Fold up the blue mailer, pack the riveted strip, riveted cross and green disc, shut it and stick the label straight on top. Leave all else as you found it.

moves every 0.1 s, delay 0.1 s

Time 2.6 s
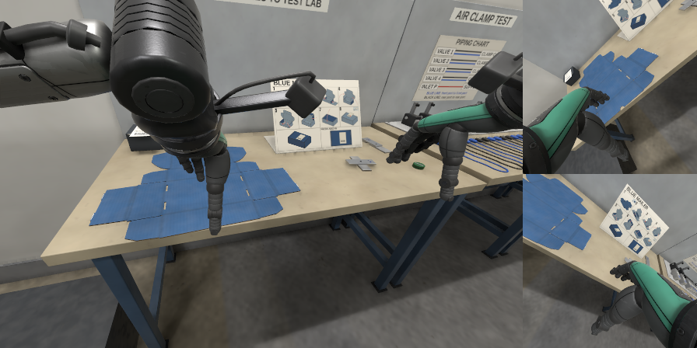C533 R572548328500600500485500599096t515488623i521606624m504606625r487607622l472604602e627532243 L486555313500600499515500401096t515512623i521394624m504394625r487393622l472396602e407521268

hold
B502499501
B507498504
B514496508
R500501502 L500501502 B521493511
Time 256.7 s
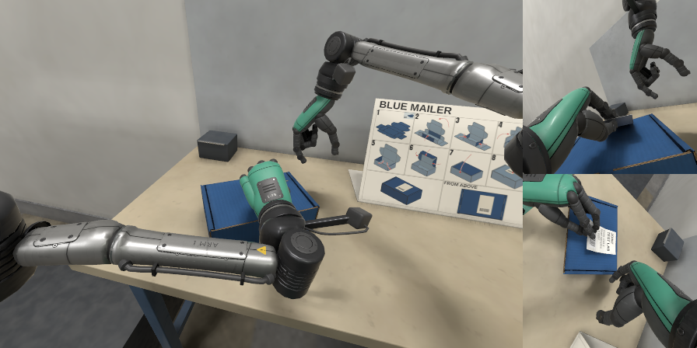C533 R538559363541591490412542521041t515508624i515585626m506544574r490541566l478539559e576517293 L510569342502560580533575443000t515461623i524451625m506447624r490459559l478460553e432548281

L501509494
hold
L500500500
hold
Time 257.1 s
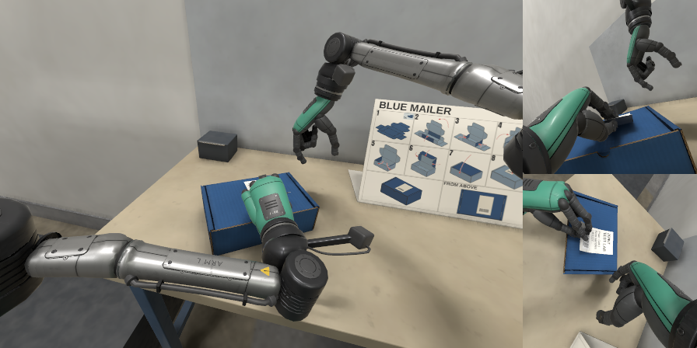C533 R538559363541591490412542521041t515508624i515585626m506544574r490541566l478539559e576517293 L510573339502560580533575443000t515461623i524451625m506447624r490459559l478460553e433550281

R497500499
R481504496
R464509492
R454512489e483499503
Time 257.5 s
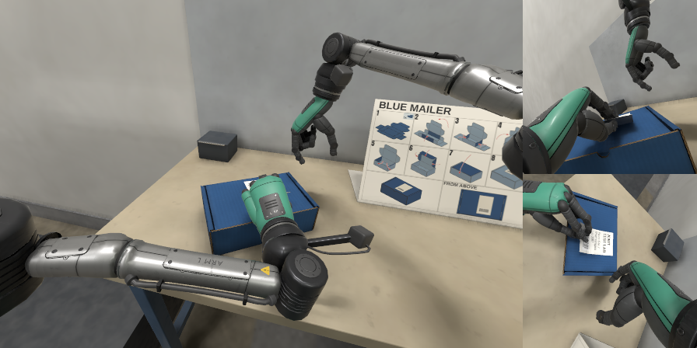C533 R536559363541591490412542521041t515508624i515585626m506544574r490541566l478539559e575517293 L510573339502560580533575443000t515461623i524451625m506447624r490459559l478460553e433550281

R453512489
R458512491
R465513492
R476516495
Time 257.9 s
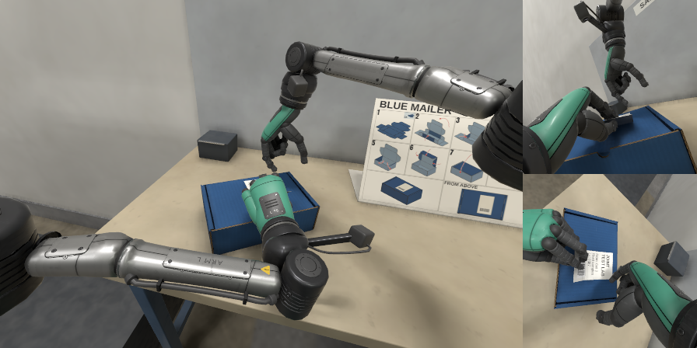C533 R518564359542590490412543521041t515508624i515585626m506544574r490541566l478539559e568517295 L510573339502560580533575443000t515461623i524451625m506447624r490459559l478460553e433550281

R484518497
R492519499
R497518499
R500513500e502503500 Lt500496499m500501500r500500501l501500501
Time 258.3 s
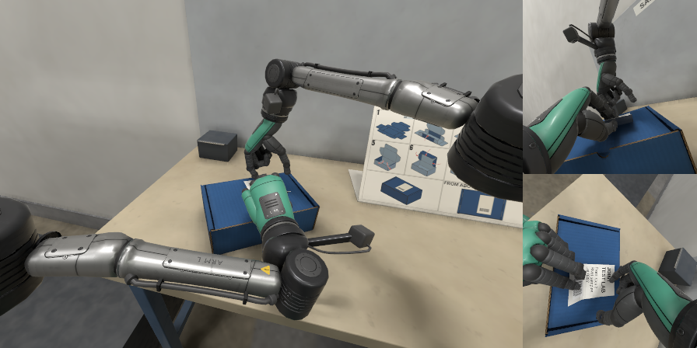C533 R510571357541590490412543521040t515508624i515583626m506544574r490541566l478539559e564520296 L510573339502560580533575443000t515461623i524451625m506447624r490459559l478460553e433550281

Ri500505500e501500499
Ri500508500
R504509500499500498500i500511500 Li499502499
R505509500i501513500
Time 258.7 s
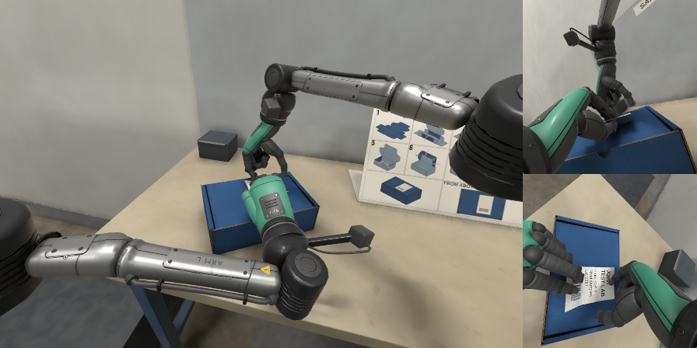C533 R509572358539591491411540522038t515508624i515578625m506544574r490541566l478539559e565520297 L510573339502560580533575443000t515462624i524451625m506448625r490459560l479460554e433551282

Ri501514501
Ri501515501 Lt500498500i500502500
Ri501516500 L500500502t500499500i500501500
Ri500517500 L500499502t500501500i500499500m500499500
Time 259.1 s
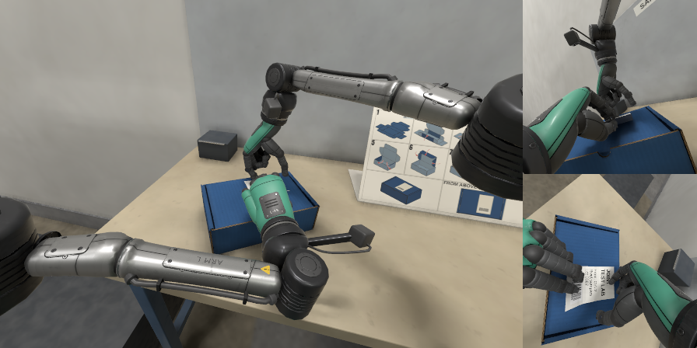C533 R509571358539592491411540522039t515508624i515579625m506544574r490541566l478539559e565520297 L510573339502560580533575443000t515461624i524450626m506448625r490459560l479460554e433550282

Ri500518499 L500498503t500502500i500497501m500498500
Ri500519499 L499498504t500502500i500497500m500497500
Ri500520499 L499498504t501503500i501493502m500497500
Ri500520499 Lt501507500i500491500m500493500r500500501l500500501
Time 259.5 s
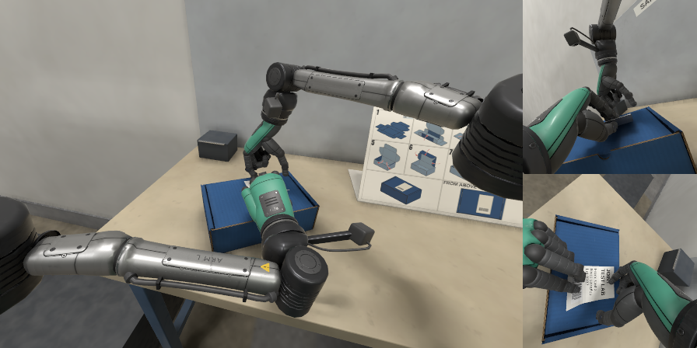C533 R509571358539592491411540522039t515508624i515580625m506544574r490541566l478539559e565520297 L510572340502560580533575443001t515463624i524449626m506446625r490459560l479460554e433550282

Ri500521499 Lt501514500i500486500m500488500r500500502l500501502
Ri500522498 L501500500t501515500i499487500r500500503l500502503
Ri500523498 L502500498t501514500i500491499m500493501r500500503
L503500494l500501502
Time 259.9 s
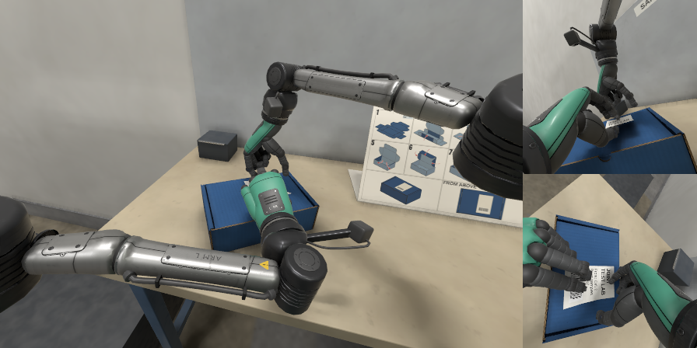C533 R509571358539592491411540522039t515508624i515581626m506544574r490541566l478539559e565520297 L510571340502560580533575443024t514475624i524436626m506435625r490459562l479461556e432550282

Ri500524497 L505499489r500500502l500500502
Ri500525496 L504500488t500496500
Ri500525496 L505501488t500492501e506498501
Ri500525496 L505501486t500492500r500501501e507498501
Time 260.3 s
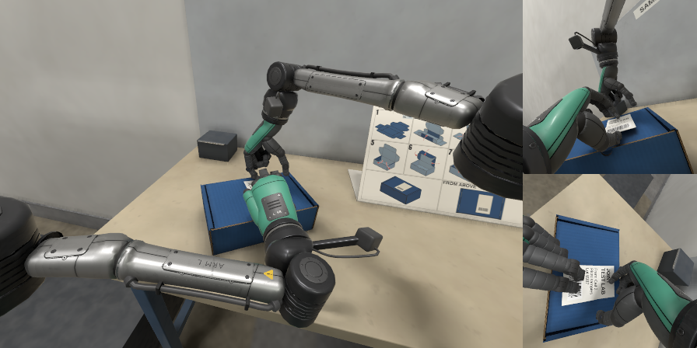C533 R509571358539592491411540522040t515508624i515582626m506544574r490541566l478539559e565520297 L511571336502560580533575443035t515482624i524432625m506433626r490459565l478461559e433551282

Ri500526496 L506499482t500495500e509499501
L506499482e509501501
Ri500527496 L504499489r500500501
L501500497499499500500
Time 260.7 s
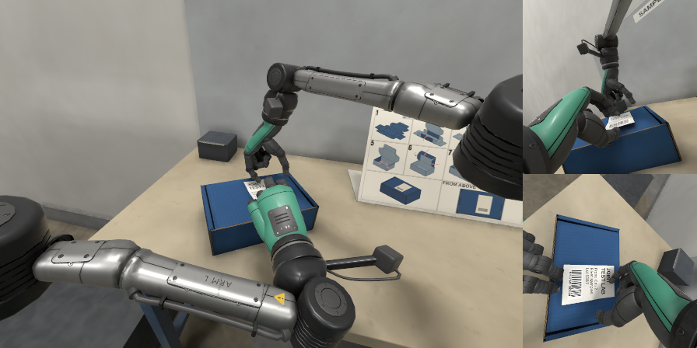C532 R509571358539592491411540522040t515508624i515583625m506544574r490541566l478539559e565520297 L514571329502560580533575443027t515475624i524432625m506433626r490460565l478461559e436550283

hold
hold
hold
Ri499527495
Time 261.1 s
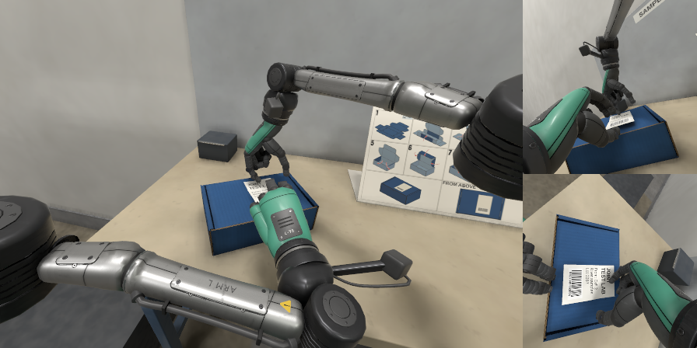C532 R509571358539592491411540522040t515508624i515583625m506544574r490541566l478539559e565520297 L514571327501560580534575443027t515474624i524432625m506433626r490459566l478461559e437551283

L499501503
Ri499528495 L499502504
L499503505
hold
hold
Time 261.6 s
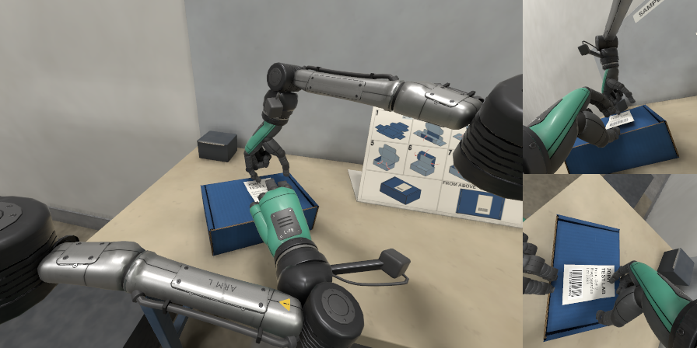C532 R509571358539592491411540522041t515508624i515583625m506544574r490541566l478539559e565520297 L514571328501560580534575443027t515474624i524432625m506433626r490459566l478461559e437551283

hold
Ri500528495 L482493499487505496500
L464486496474511491500e439496485
Ri500528495 L454483496468514488500e425496476
L457488501467514488500e434498471
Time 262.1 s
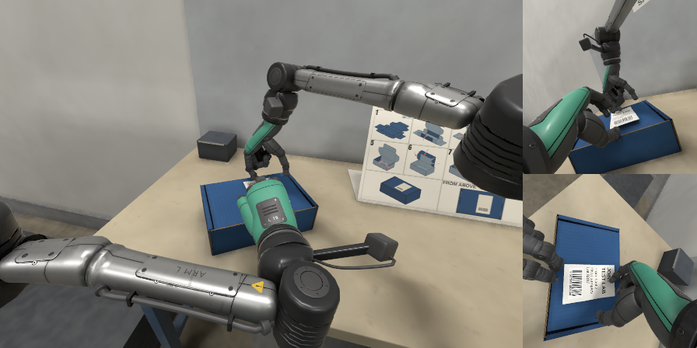C532 R509571358539592491411540522041t515508624i515584625m506544574r490541566l478539559e565520297 L508569327509573568533562429027t515474624i524432625m506433626r490459566l478461559e425550280

L462496510467514489500e447501471
L466502519467514489500e461502474
Ri500528495 L469509527467514489500
L472512531468514489500
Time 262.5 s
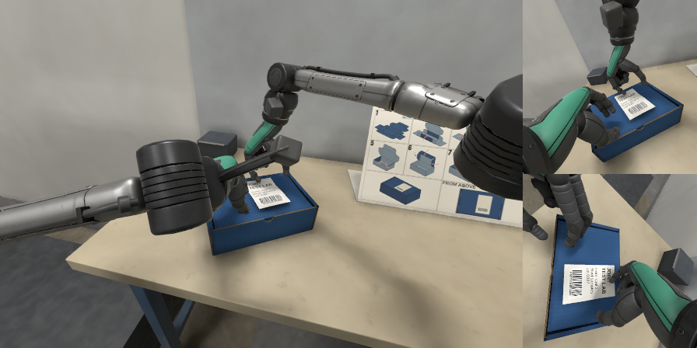C532 R510571358539592491411540522041t515508624i515584625m506544574r490541566l478539559e565520297 L494567327531591526523519405027t515474624i524432625m506433626r490459566l478461559e403550270

L477517528473511490500
L483520521480508492500
L491522512489505496500
R499512499i500529494 L496522506
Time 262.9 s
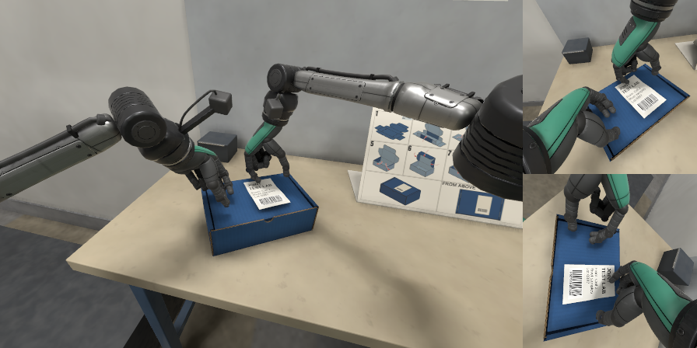C532 R510571358539592491411540522041t515508624i515584625m506544574r490541566l478539559e565520297 L485573336544588485508480402027t515474624i524432625m506433626r490459566l478461559e401553268

R502512492 L499515503499500500500
R505512484i501529494
R507512479 L498510501m500495503
R507513477i504521496 Lm500494503
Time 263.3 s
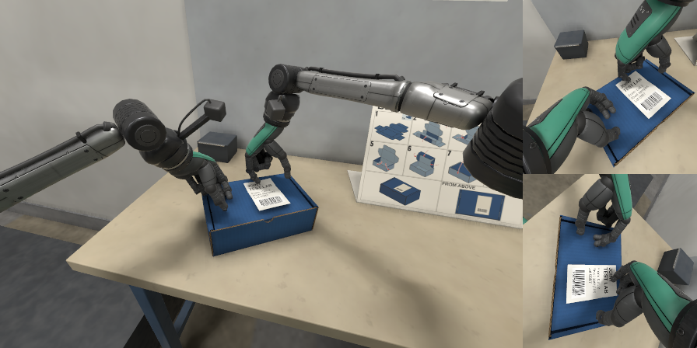C532 R510571356539592492411540523044t515508624i512591624m506544574r490541566l478539559e569519296 L485576337546587482505477403024t515474624i524432625m507437623r490459566l478461559e402555268

R507513476i506515498 Lm500492504
R508514476i507507500 Lm499491504
R509513476i508499502 Lm499490504
R509513476i509491504 Lm499489505
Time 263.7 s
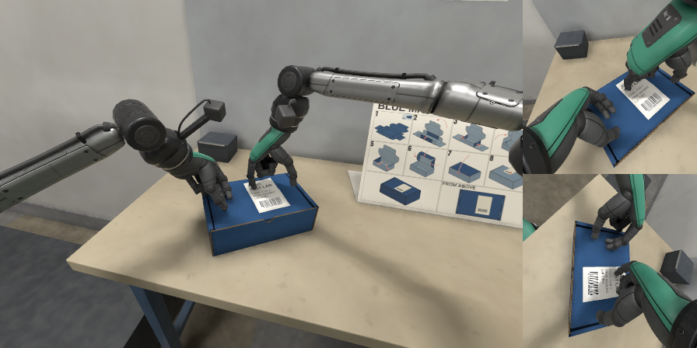C532 R513571348537593493411538524053t515508624i510609621m506544574r490541566l478539559e578517293 L485576337546587482505477403024t515474624i524432625m507437623r490459566l478461559e402555268

R510512477496498495500i509484505 Lm499488505
R510510478i509478506e509495494 L498507500m498488505
R508500485i509474506 L498498500m498487505
R505489494i505477503 L498489501m498486505e501491502
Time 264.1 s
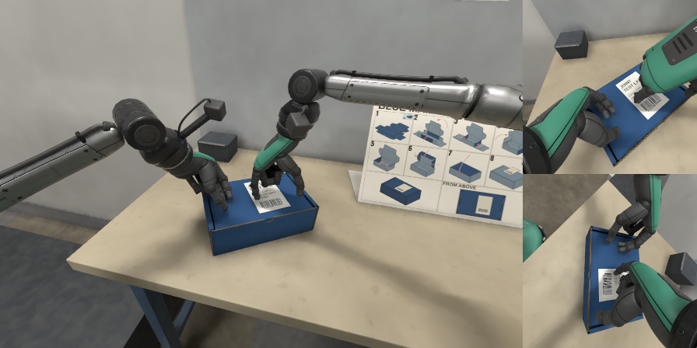C532 R515571339537593493410537523050t515508624i515603623m506544574r490541566l478539559e586516289 L485576337546587482505477403025t515474624i524432625m507436623r490459566l478461559e402555267

R502487500i501486501 L498488502m499487505
Ri496498499 Lm500495502
Ri495504499 Lm501506498
Lm501510496
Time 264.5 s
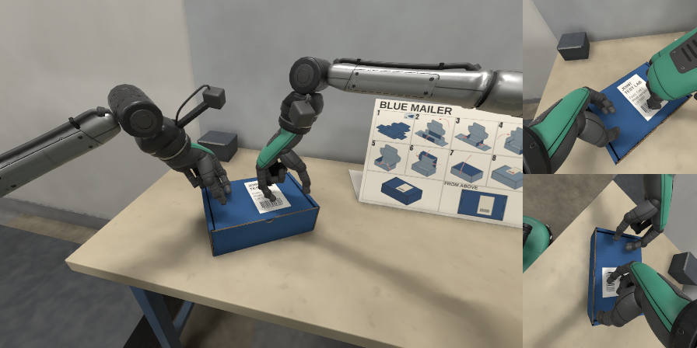C533 R517567336540591491412542521039t515508624i519580626m506544574r490541566l478539559e585514288 L484572337545587481506476403032t515474624i524432625m505422629r490459566l478461559e402552267

Lm501508497
hold
R500500500
L501500498
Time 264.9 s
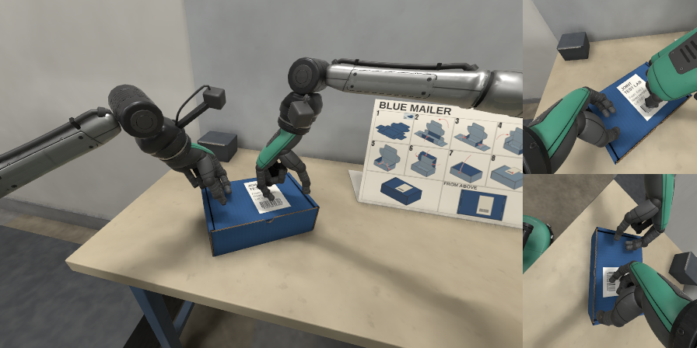C533 R517568336541591490412542521041t515508624i515585625m506544574r490541566l478539559e585514288 L484572337545587481506476403027t515474624i524432625m506432626r490459566l478461559e402552267

hold
hold
L500501499
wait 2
R516491503t500496500i500504500 L493491490t500505500i500495500m500495500
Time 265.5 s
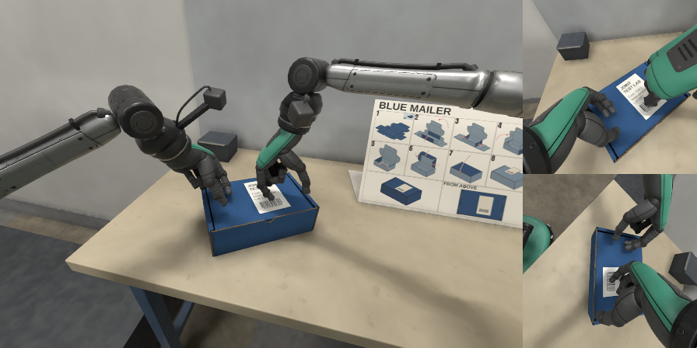C533 R517568336541591490412542521041t515508624i515585625m506544574r490541566l478539559e585514288 L485572336545587481506476403027t515474624i524432625m506432626r490459566l478461559e402552267

R532482506t500491500i500509500 L486482480t500511500i500489500m500489500
R541476507t500490500i500510500 L483476474t500516500i500484500m500484500
R540477505 L483476473t500518500i500483500m500483500
R540477506 L483477473t500514500i500487500m500487500
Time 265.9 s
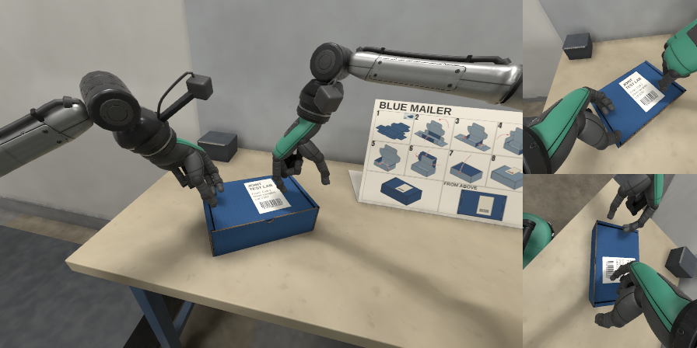C533 R527562338541591491412542521052t515501624i515593625m506544574r490541566l478539559e591514285 L480567330545587482506476403046t515483624i524422625m506422626r490459566l478461559e397551264

R539477507499500499500e513497489 L482477474
R540477507e511496489 L483477474e484490484
R537478506e509496491 L484478476
R525485504 L489485484
